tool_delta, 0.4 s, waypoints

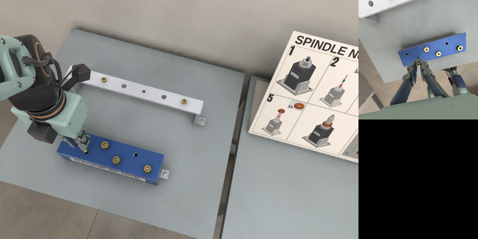R -185 567 199, 0 100 0, 96 0 -26, 11. Base. Camera 703, 6 91 41, 100 -7 0

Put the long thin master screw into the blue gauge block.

R500500503500500500489 B500500500
